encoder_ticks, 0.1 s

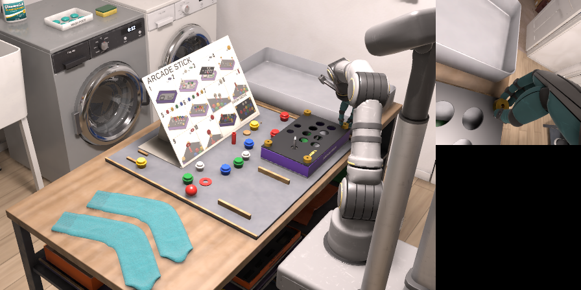R joints 60 26 8 88 -30 58 79, 304 -421 82, 11 19 -98, -45 -86 -22, 17, tips 14 25 105, 19 54 105, 3 54 105. Torso joints 500. Base. Camera -305 1063 1023, 50 -66 -55, -79 -61 1
2729,2345,2135,3044,1709,2713,2943,17,14,25,105,19,54,105,3,54,105,500,0,0,2048

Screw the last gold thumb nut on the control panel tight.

2667,2441,2086,2897,1742,2932,3291,1,15,35,102,18,47,103,3,51,104,500,0,0,2048
